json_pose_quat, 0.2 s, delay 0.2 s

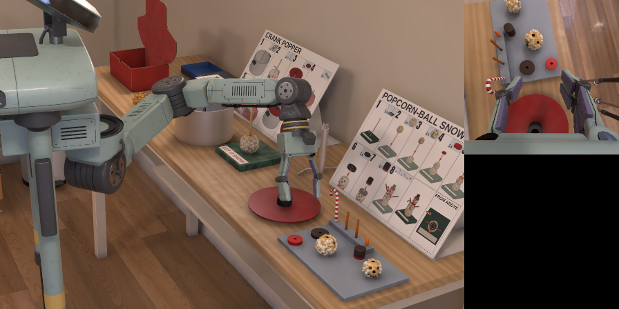R 695 -118 108, -4 -47 -88, -100 2 4, 70. Base. Camera 25 -1491 914, 30 85 -42, 95 -32 4
{"arm": {"position": [0.695, -0.118, 0.108], "rotation": [0.186, 0.684, -0.688, 0.155], "gripper": 0.070}, "base": [0.000, 0.000, 0.000]}

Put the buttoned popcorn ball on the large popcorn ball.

{"arm": {"position": [0.715, -0.205, 0.100], "rotation": [0.185, 0.581, -0.782, 0.133]}}
